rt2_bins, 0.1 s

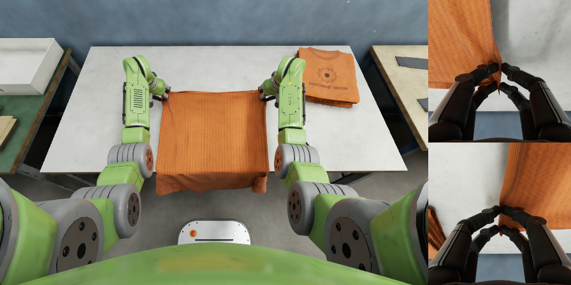R 686 -234 74, 37 6 -93, -11 99 2, 0, tips 18 -5 148, 18 10 148, -18 7 148, -18 -8 148. L 687 233 74, 37 -6 -93, 11 99 -1, 0, tips 19 8 148, 18 -8 149, -18 -10 148, -18 6 149. Base. Head 0 63. Camera 98 0 771, 45 0 -89, 0 -100 0

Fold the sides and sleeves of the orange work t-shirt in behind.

0 128 128 128 128 128 128 255 128 128 128 128 128 128 128 128 128 128 128 128 128 128 128 128 128 128 255 128 128 128 128 128 128 128 128 128 128 128 128 147 128 128 128 128
